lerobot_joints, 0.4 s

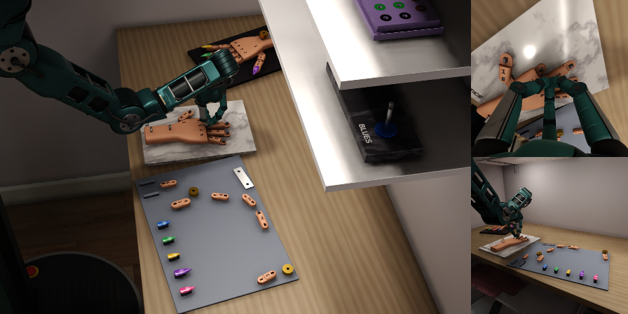R joints -16 34 76 42 -113 89, 510 189 51, 4 0 -100, 53 -85 2, 0, tips 0 -8 153, 6 4 153, -7 4 153. Torso joints 642. Base. Camera 336 -1238 1389, 12 69 -72, 99 -16 0
{"j1.pos": -15.7, "j2.pos": 33.6, "j3.pos": 75.5, "j4.pos": 41.5, "j5.pos": -113.5, "j6.pos": 88.6, "grip.pos": 0, "thumb_x.pos": 0.0, "thumb_y.pos": -7.8, "thumb_z.pos": 152.9, "index_x.pos": 6.5, "index_y.pos": 3.7, "index_z.pos": 153.4, "middle_x.pos": -7.0, "middle_y.pos": 4.0, "middle_z.pos": 153.1, "t1.pos": 641.7, "forward.pos": 0.0, "left.pos": 0.0, "turn_left.pos": 0.0}

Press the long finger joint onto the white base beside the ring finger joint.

{"j1.pos": -15.7, "j2.pos": 33.4, "j3.pos": 74.6, "j4.pos": 41.2, "j5.pos": -112.7, "j6.pos": 87.9, "grip.pos": 0, "thumb_x.pos": 0.0, "thumb_y.pos": -2.7, "thumb_z.pos": 150.5, "index_x.pos": -0.4, "index_y.pos": 0.1, "index_z.pos": 149.2, "middle_x.pos": -0.6, "middle_y.pos": 0.4, "middle_z.pos": 149.7, "t1.pos": 641.6, "forward.pos": 0.2, "left.pos": 0.0, "turn_left.pos": 0.0}
